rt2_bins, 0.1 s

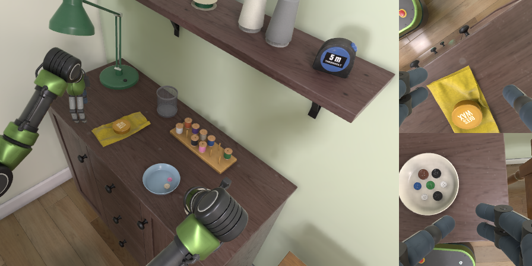R 532 -161 123, 36 4 -93, 15 -99 1, 22, tips 0 -20 145, 12 19 147, -12 19 147. L 441 409 113, 0 0 -100, 53 85 0, 80, tips 0 49 146, 12 -48 147, -12 -48 147. Camera 229 -405 823, 48 51 -72, 78 -62 8

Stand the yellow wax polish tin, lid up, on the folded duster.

1 128 128 128 128 128 128 209 128 128 128 128 128 128 128 128 128 128 128 128 128 128 128 93 128 128 128 128 128 128 128 128 128
